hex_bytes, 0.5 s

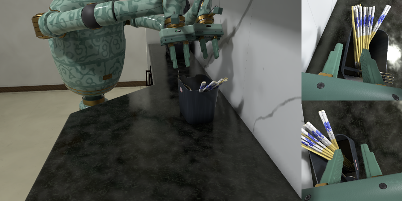R 95 260 885, 13 93 -36, -98 7 -17, 32. L 212 255 973, 7 74 -67, -98 -6 -17, 32. Camera 479, -1 40 91, 100 3 0

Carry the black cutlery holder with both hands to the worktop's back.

8D484C596800800800B589468265F5800800800B58
